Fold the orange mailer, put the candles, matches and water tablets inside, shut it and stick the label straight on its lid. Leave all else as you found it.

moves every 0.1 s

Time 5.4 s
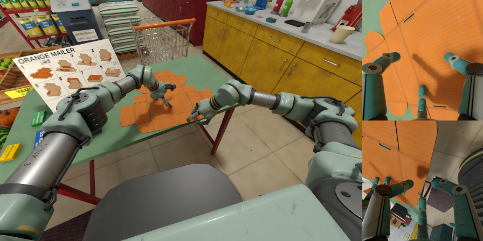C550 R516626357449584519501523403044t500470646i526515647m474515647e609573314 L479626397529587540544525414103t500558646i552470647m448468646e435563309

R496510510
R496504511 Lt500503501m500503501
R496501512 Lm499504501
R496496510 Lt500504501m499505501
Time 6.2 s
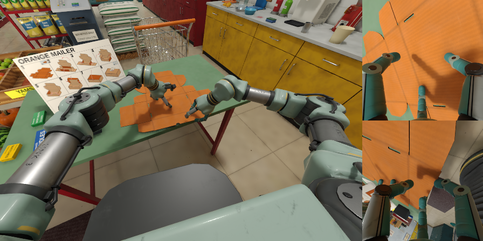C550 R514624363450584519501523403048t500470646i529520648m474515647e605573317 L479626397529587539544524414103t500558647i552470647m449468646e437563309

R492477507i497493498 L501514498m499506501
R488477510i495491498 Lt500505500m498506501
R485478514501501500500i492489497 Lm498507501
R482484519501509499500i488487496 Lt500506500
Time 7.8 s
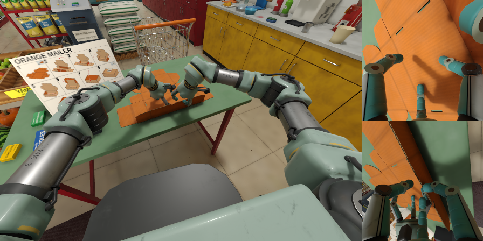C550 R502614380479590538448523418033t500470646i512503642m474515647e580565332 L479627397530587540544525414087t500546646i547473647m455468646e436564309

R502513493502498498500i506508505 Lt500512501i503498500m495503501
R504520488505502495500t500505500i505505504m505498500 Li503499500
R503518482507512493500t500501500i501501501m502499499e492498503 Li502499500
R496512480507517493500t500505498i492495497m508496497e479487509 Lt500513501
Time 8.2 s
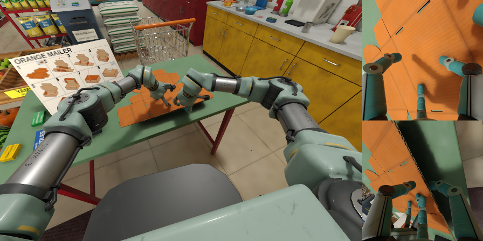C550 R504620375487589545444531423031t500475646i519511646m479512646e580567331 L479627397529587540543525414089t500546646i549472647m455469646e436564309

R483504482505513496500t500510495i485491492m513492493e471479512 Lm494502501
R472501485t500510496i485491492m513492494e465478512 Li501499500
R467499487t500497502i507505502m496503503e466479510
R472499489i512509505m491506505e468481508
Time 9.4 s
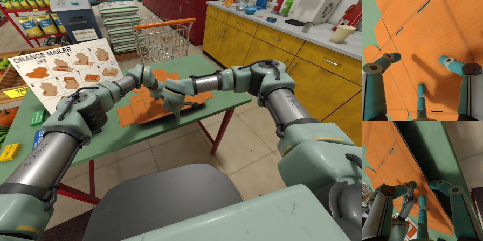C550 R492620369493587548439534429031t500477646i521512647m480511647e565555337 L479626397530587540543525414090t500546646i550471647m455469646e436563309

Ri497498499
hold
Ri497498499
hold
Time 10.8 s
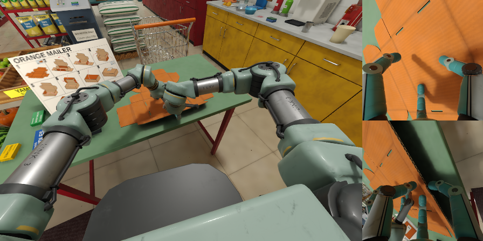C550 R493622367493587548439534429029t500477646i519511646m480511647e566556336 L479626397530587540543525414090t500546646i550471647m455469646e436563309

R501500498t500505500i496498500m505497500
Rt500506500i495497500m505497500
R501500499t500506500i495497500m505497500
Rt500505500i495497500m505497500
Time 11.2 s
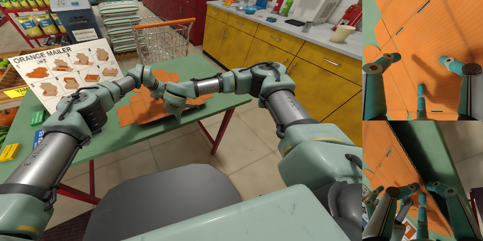C550 R493622367493587548439534429014t500485647i514508647m487507647e566557336 L479626397530587540543525414090t500546646i550471647m455469646e436563309

Rt500506499i499499499m506497499
Rt500506500i500500499m506497500
Rt500505500m505497499
Rt500505500m505497499
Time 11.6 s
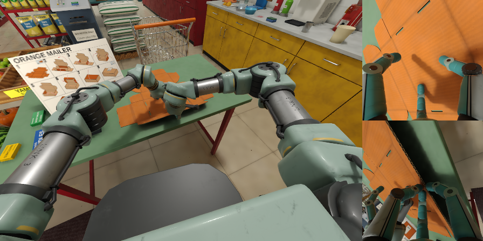C550 R493623367493587548439534429006t500492647i514508647m492504648e566557336 L479626397530587540543525414090t500546646i550471647m455469646e436563309

Rt500503498i494496497m506497496
Rt500504497i491495496m508496495
Rt500506496i488493494m511494493
Rt500516490i477487485m523488483
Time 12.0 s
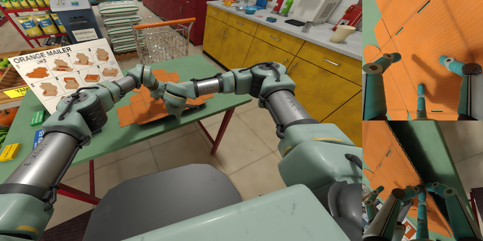C550 R493623367493587548439534429003t500493646i512507647m492503647e566557336 L479626397530587540543525414090t500546646i550471647m455469646e436563309

Rt500524482i467481472m533482469
Rt500524482m534482469
Rt500524482
hold
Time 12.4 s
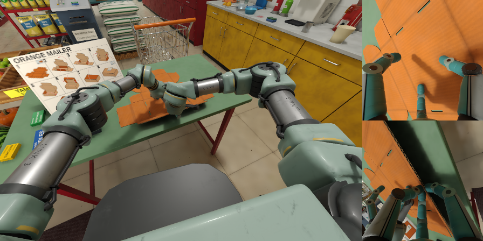C550 R493622367493587549439535429000t500495645i510506646m493502646e566557336 L479626397530587540543525414090t500546646i550471647m455469646e436563308

hold
L501489495t500496500i484509499m508510500
L498470492500498500500t500487499i473515496m519516498
L488459485498490500500t500477495i466520491m530521493
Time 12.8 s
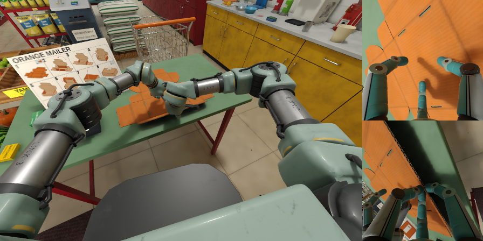C551 R493622367493587549439535429000t500495645i510506646m493502646e566556335 L478620395529587540545525414059t500538646i531482645m467480645e433560308

R503500499 L476463475494481501500t500506500i506497500m496498500
R510499503499503499500 L469474468492475501500t500515502
R512498505 L477485476494482501500
L488493488497491500500
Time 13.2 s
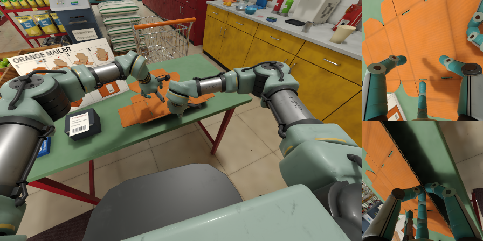C550 R496622368494587549437535430000t500495645i510506646m494502646e568556336 L469612386518590539564519426078t500548646i541477646m460476646e419549306

R503500501 L498499496
hold
L500499499
R500499499500500500500
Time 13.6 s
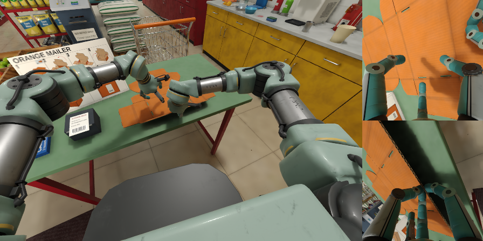C551 R496622368494587549437535430000t500495645i510506646m494502646e568556335 L469612386518590539565519427081t500549647i542476646m459476646e419549305

hold
hold
L500498498
hold
R504499502499501500500 L494496493499495500500
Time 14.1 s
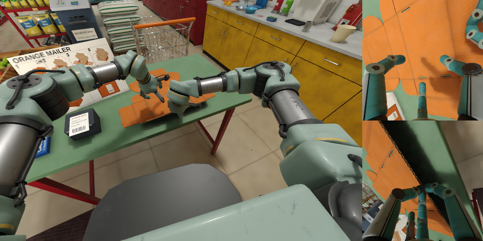C551 R496621368494587549437535430000t500495645i510506646m494502646e568556335 L469612386518590539565518427081t500549647i542476646m459476646e419549305

R518497510499505499500 L476489476494482501500
R532496519499507499500 L460481461490471502500
R539496522499507499500 L455478456489467503500
R537497521499505500500t500523483 L458481458489469502500
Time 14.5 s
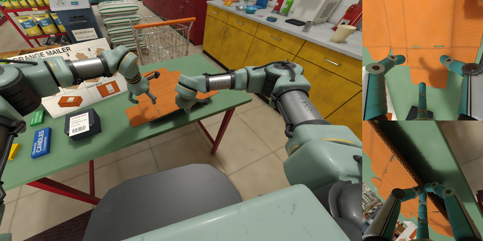C551 R507621375497588548433534434000t500495644i510505645m495503646e575555334 L455606373504595532586514451081t500549647i542476646m458475646e409540301

R535498520500504500500 L461483460489471502500
R534499520500504500500 L466484465491475502500
R531500518 L478489477494484501500
R528502516
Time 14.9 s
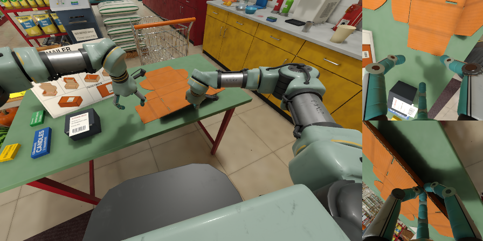C551 R519621382499587548431534437000t500495644i511505646m496504646e584556331 L444602362495597523596511475081t500549647i542476646m458475646e402533296

R525504514
R522506512 L500499499
R515505507
hold
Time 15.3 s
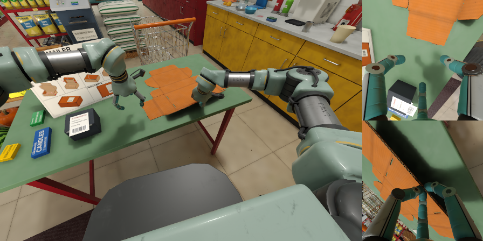C551 R526622387499587549430534437000t500495644i511505646m495503646e589557329 L444602362495597522596511475081t500549647i542476646m458475646e401533296

L500499499
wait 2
R500502499
hold
L501499500
hold
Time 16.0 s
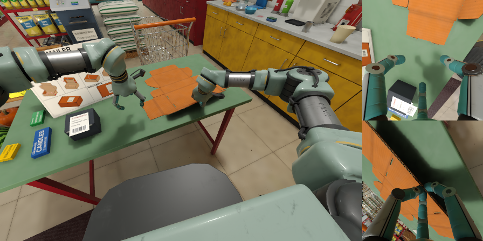C550 R526622387499587549430534437000t500495644i511505646m495503646e590557329 L444602362495597522596511475081t500549647i542476646m458475646e402533296

L501500500
hold
hold
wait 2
R499502499
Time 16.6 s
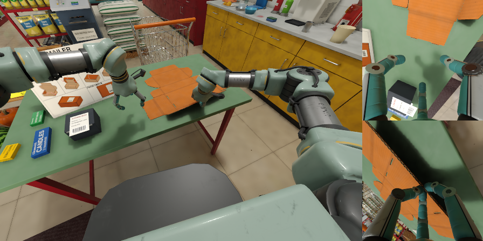C550 R526622387499587549430534437000t500495644i511505646m495503646e590557329 L444602362495597522596511475081t500549647i542476646m458475646e402533296

R499502498 B500499500
R498502497499501499500 B501498501
B501498501
R498502496 B502497501
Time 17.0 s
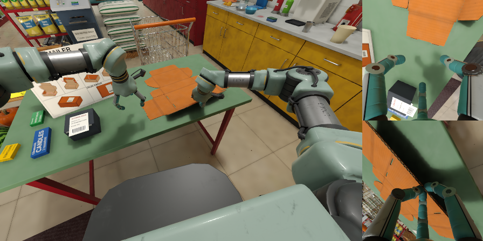C550 R525622386499587549430535437000t500495644i511505646m495503646e589557329 L444602362495597522596511475081t500549647i542476646m458475646e402533296

R497502496499501500500 B502496501
R497502495 B502496501
R497502495 B502495501
R497502494 B503495502
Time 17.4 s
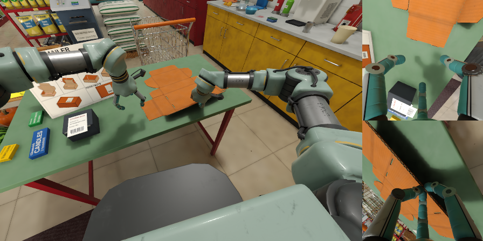C550 R525621385499587549430535438000t500495644i511505646m495503646e589557329 L444602362495597522596511475081t500549647i542476646m458475646e402533296

R497502493 B503494502
R496502493499501499500e493499503 B503493502
R495502493e491498504 B504493502
R495502492 B504493502
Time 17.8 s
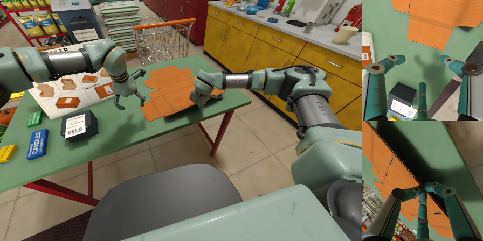C550 R523622383500587549430535438000t500495644i511505646m495503646e588556329 L444602362494597522596511475081t500549647i542476646m458475646e402533296

R495503492499502500500 L500499499 B504492502
R494503491 B504491503
R494502490 B505490503
R494502490 B505490503
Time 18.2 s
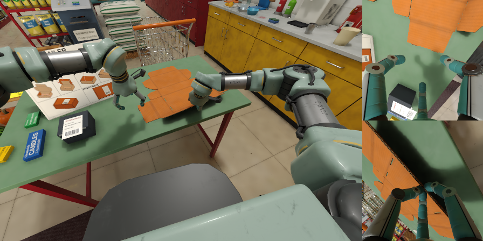C550 R521621380500587549429535439000t500495644i511505646m495503646e587556330 L444602362495597522596511475081t500549647i542476646m458475646e402533296

R493502490 B505490503
R493502490 B506489504
R492502489499501499500 B506489504
R492503489 B506488504
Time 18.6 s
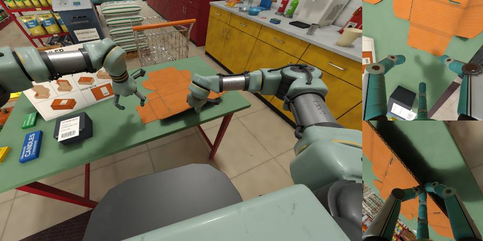C550 R519621377500587549429535439000t500495644i511505646m495503646e586556331 L444602362495597522596511475081t500549647i542476646m458475646e402533297

R492503488499502500500 B506488503
R492502487 B506487504
R492502487 B506487504
R491502487 B507487504
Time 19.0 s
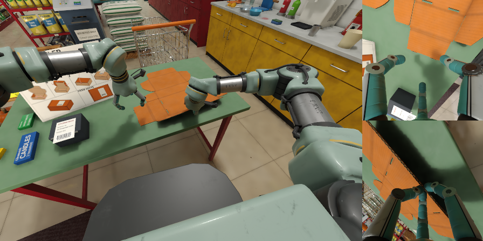C550 R516622372501587549428535440000t500495644i511505646m495503646e583556331 L444602362495597522596511475081t500549647i542476646m458475646e401533296

R491502487498501499500 B507487504
R491502487 B507486504
R490502487499502500500 B507485505
R490502486 B508485505
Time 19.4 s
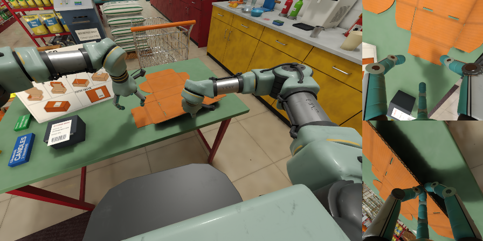C550 R513621368502587549427535441000t500495644i511505646m495503646e580556332 L444602362495597522596511475081t500549647i542476646m458475646e402533296

R490502486 B508485505
R490502486499501499500 B508485504
R489502486 B508485504
R489502486499502500500 B508485505
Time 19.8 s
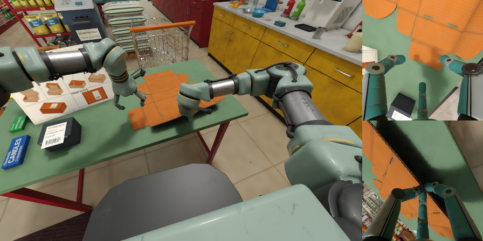C550 R509621363503587549426535442000t500495644i511505646m495503646e576556333 L444602362495597522596511475081t500549647i542476646m458475646e401533296

R490502486 B508484505
R489502485 B508484505
R490502485499501499500 B508484505
R489502485 B508484505
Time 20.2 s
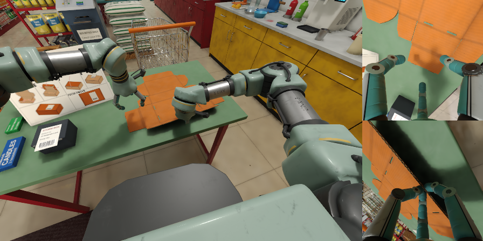C550 R505621358503587549425535443000t500495644i511505646m495503646e572556334 L444602362495597522596511475081t500549647i542476646m458475646e401533296

R489502485499501500500 B508484505
R489502485499501500500 B508484505
R489502485 B508484505
R488502485499501500500 B508483505
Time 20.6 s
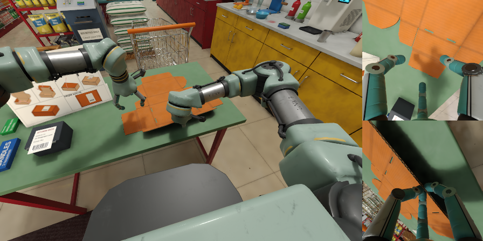C550 R502622354504587549425535444000t500495644i511505646m495503646e568556336 L444602362495597522596511475081t500549647i542476646m458475646e402533296

R488502485499502500500 B508483505
R489502485e482501502 B508484505
R489502485e483500502 B508484505
R489502485499501500500 B508484505
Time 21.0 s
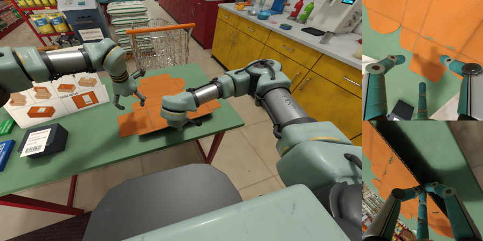C550 R498622349504587549424535445000t500495644i511505646m495503646e562555336 L444602362495597522596511475081t500549647i542476646m458475646e402533296

R489502486 B508484505
R489502486499501500500 B508485505
R489502486 B508485505
R488502486499501500500 B508485504
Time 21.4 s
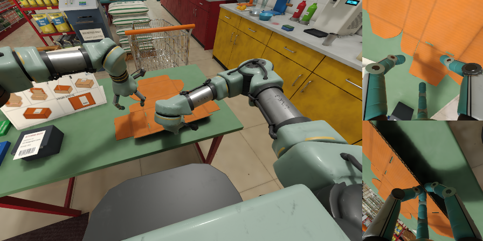C550 R494622344505587549423535446000t500495644i511505646m495503646e556555336 L444602362495597522596511475081t500549647i542476646m458475646e401533296

R488502486499501500500 B508485504
R489502486 B508485505
R489502487499501500500 B507485505
R489502487 B507485504
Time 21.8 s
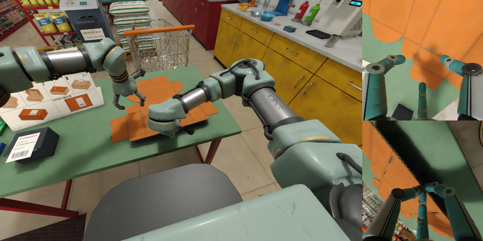C551 R490622339506587549423535447000t500495644i511505646m495503646e550555336 L444602362495597522596511475081t500549647i542476646m458475646e401533296

R490502488499501500500 B507486504
R490502488499501500500 B507486504
R490502488 B507487504
R491502489499501500500 B507487504
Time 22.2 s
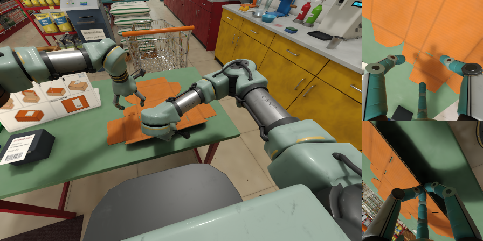C550 R487622336506587549422535448000t500495644i511505646m495503646e545555337 L444602362495597522596511475081t500549647i542476646m458475646e402533297

R491502489499501500500 B506488504
R491502490 B506488504
R491502489499501500500 B506488504
R491501490 B506488504
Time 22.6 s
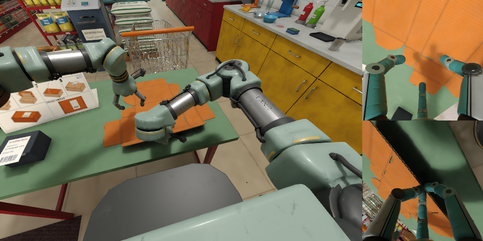C550 R483622332507587549422535449000t500495644i511505646m495503646e539555336 L444602362495597522596511475081t500549647i542476646m458475646e402533296

R492501490499501500500 B505489503
R492501491 B505490503
R493502491499501500500 B505491503
R493502491 B505491503
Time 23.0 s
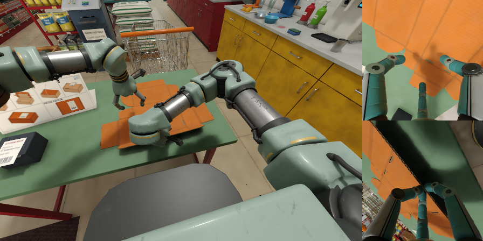C550 R481622329507587548421535449000t500495644i511505646m495503646e535555335 L444602362495597522596511475081t500549647i542476646m458475646e402533296

R493502491 B504491503
R493501492 B504491503
R494501493 B504492502
R494501493499501500500 B504493502
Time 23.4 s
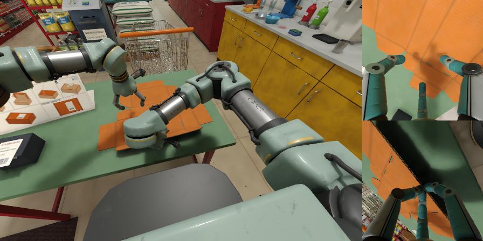C550 R478622326507587548421535449000t500495644i511505646m495503646e531556334 L444602362495597522596511475081t500549647i542476646m458475646e402533296

R495501494 B503494502
R495501494 B503494502
R495501494 B503495501
R496502495 B503495501
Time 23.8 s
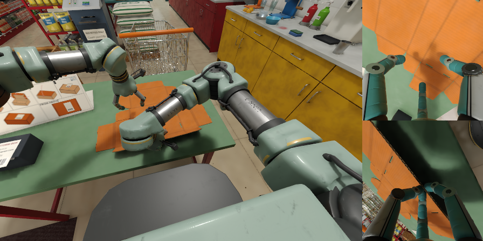C550 R477622325508587548421535450000t500495644i511505646m495503646e529556334 L444602362495597522596511475081t500549647i542476646m458475646e402533296

R496502495 B502496501
R497502496 B502496502
R497502496
B501498501
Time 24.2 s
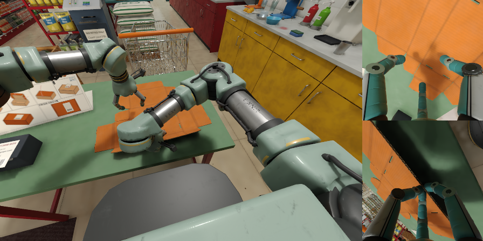C551 R476622323508587548421535450000t500495644i511505646m495503646e527556333 L444602362495597522596511475081t500549647i542476646m458475646e402533296

hold
R498501498 B500499500
R499501498
hold
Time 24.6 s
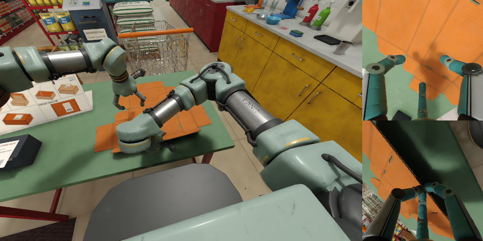C550 R476622323508587548421535450000t500495644i511505646m495503646e527556333 L444602362495597522596511475081t500549647i542476646m458475646e402533296

hold
R500499499500500500500
hold
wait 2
R501499499500500500500
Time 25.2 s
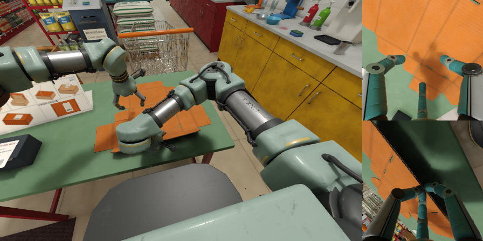C551 R476621323508587549421535451000t500495644i511505646m495503646e527555333 L444602362495597522596511475081t500549647i542476646m458475646e402533296

hold
Rm531483470
Rt500522483
Rm530484470 L501499499
Rt500515488i473486479m524488478 L505514501500499500500
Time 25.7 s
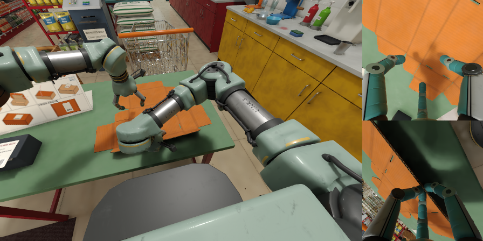C551 R476621324508587549421536451000t500495644i511505646m495503646e527555333 L444602362495597522596511475081t500549647i542476646m458475646e402533296

Rt500495497i491496493m503500493 L511534504500498500500
Rt500478501i511507500m482513501 L516552506
Rt500475502i516511501m477516503 L517556507500497501500
Rt500478504i518512503 L513546505
